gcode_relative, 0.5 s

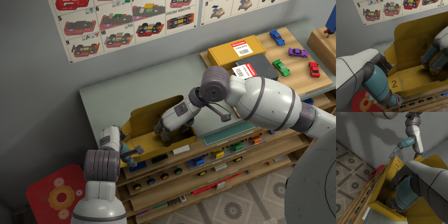R 646 72 823, 15 3 -99, -10 100 2, 32, tips 21 32 153, 30 83 154, 6 84 155. L 626 242 828, 9 -33 -94, -98 -17 -3, 79, tips 21 -5 153, 30 -105 155, 6 -104 155. Base. Camera 62 267 1863, 53 -16 -83, -28 -96 0

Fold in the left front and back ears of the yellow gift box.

T1 G91 G1 X0.0 Y0.0 Z0.0 A0.0 B0.0 C0.0 S34.7
T1 M100 (index) -0.4 1.0 -0.1
T2 G91 G1 X0.5 Y-2.4 Z0.6 A-0.5 B-1.2 C0.0 S57.7
T2 M100 (thumb) 0.5 -14.3 -0.4
T2 M100 (index) 0.0 8.3 -0.5
T2 M100 (middle) 0.0 4.6 -1.3
